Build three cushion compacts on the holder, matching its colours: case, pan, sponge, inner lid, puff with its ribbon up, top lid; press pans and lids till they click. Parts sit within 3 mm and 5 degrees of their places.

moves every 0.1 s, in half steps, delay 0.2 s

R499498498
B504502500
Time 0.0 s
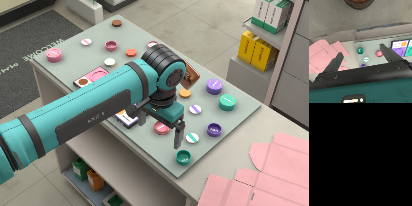C546 R507704418500600500424500565110

B513508500
B527515500
B539522500
B549527500
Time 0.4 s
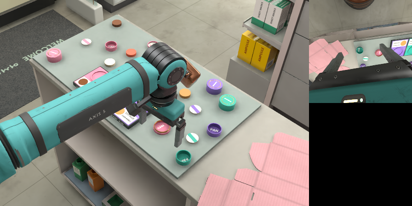C546 R508704421500600500424500565110

B553530500
B554530501
B549528501
B542523500
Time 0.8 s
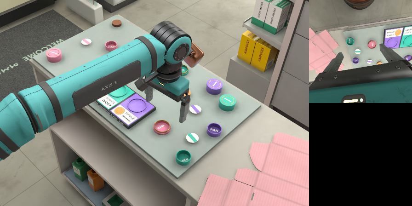C546 R513704444500600500424500565110

B531517500
B517510500
hold
hold
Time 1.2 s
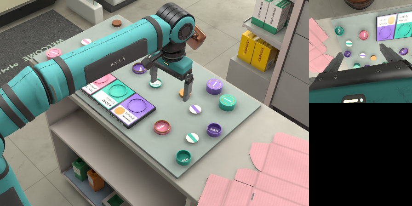C546 R516704462500600500423500564110

hold
hold
hold
hold
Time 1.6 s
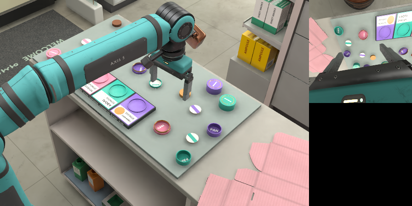C546 R516704461500600500424500564110

hold
R494516500
R490540501
R484574503
R481602503500500500466
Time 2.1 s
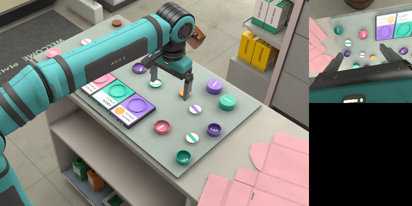C546 R516705462500600500424500564110

R480622504
R481632503
R484624503
R487608500
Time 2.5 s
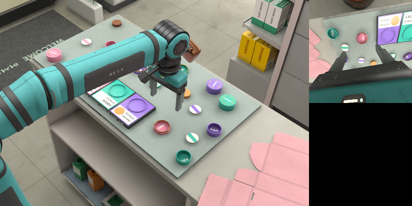C546 R513721462500600500424500564077

R492582499
R494558500
R496534498
hold
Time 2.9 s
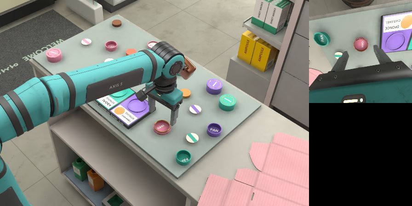C546 R511737463500600500424500564076

R499504498
hold
hold
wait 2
R497496497
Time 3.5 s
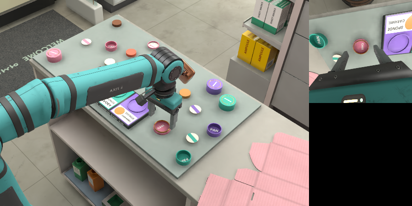C546 R511741463500600500424500564076

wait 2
R498516501
R501536504
R501548504
R500546503
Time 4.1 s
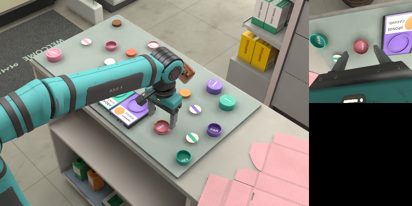C546 R511741463500600500424500564076

R497530500
hold
hold
R499500498
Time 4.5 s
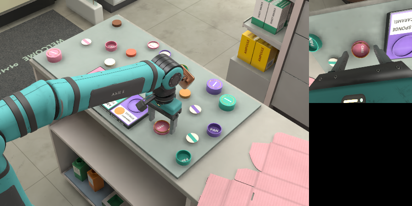C546 R511748463500600500424500564076

R500498500502500499476
hold
hold
R499500498500500500500
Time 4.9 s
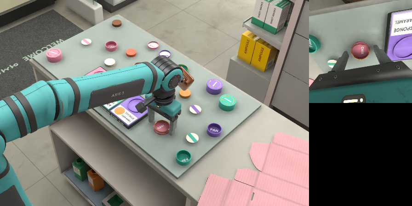C546 R511749463500600500424500564076

R499496498
R496478501
R490458506
R468442530
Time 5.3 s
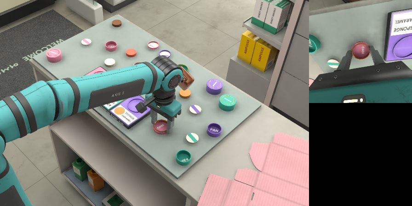C546 R511749463500600500423500564054

R443440556
R419452584
R402468598
R394484607
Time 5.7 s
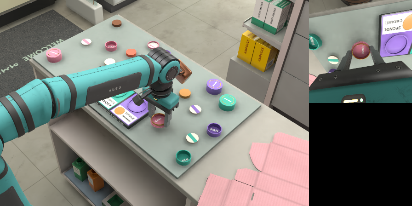C546 R509743465500600500424500564054

R390492608
R390498611
R387498611
R388498612
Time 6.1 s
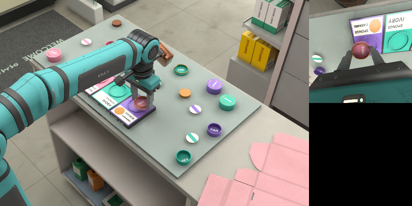C546 R493738483501600500423501564054

R388498612
R390500611
R391502607
R402504598
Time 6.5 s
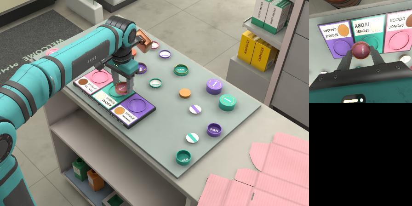C546 R476738500501600500423501564054

R415506585
R436512561
R458516540
R477516519
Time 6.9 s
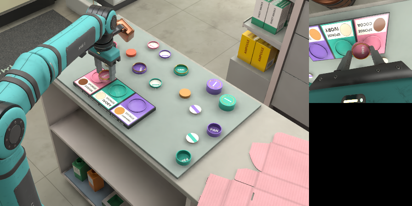C546 R461739516501600500423501564054

R489514509
R497510503
R500508500
hold
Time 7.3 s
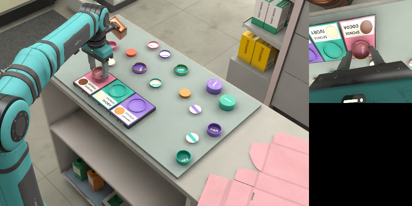C546 R455741521500600500423500564054

hold
hold
hold
hold
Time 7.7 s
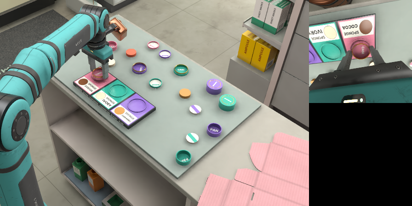C546 R455743521500600500423500564054

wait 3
R500482497
R502470499500500500522
R505470503
R508480506
R508490506
hold
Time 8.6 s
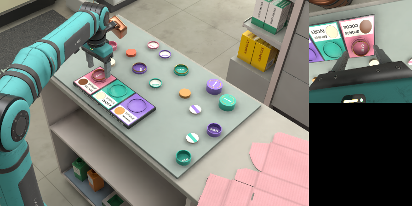C546 R455740521500600500423500564076

hold
hold
hold
R496514495
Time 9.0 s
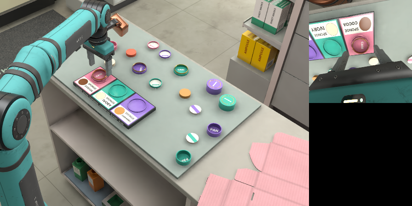C546 R456739523500600500424500564076

R494528492
R494536492
R495532494
R499522496
hold
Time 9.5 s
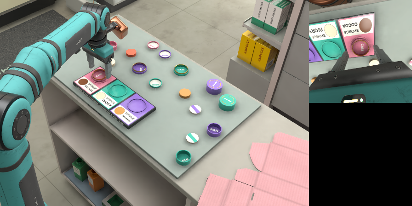C546 R456742522500600500423500564076

hold
hold
R499498498500500500476
hold
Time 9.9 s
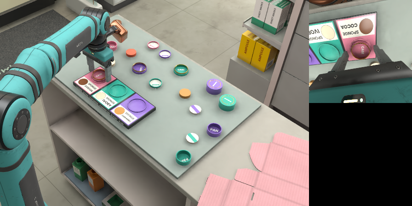C546 R456745522500600500423500564076

hold
hold
R500494497
R500486497500500500495
